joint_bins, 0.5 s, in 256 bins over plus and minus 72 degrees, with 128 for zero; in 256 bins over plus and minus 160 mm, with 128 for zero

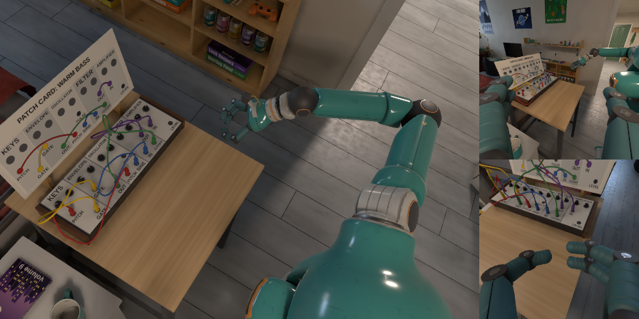R joints -30 76 33 126 76 -39 95, 401 -435 170, 74 21 -64, 28 -96 1, 18, tips 0 -18 129, 12 17 131, -12 17 130. L joints 16 37 34 132 -62 78 -120, 326 207 350, 28 -96 -7, -96 -28 -2, 126, tips 0 75 145, 12 -74 147, -12 -74 147. Torso joints 475. Base. Camera 286 175 1071, 3 -51 -86, -93 -33 15

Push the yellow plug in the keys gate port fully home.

152 118 103 139 85 128 158 49 128 126 128 128 130 128 128 130 128 128 128 128 128 128 128 128 255 128 128 128 128 128 128 128 128 128 128 128 128 128
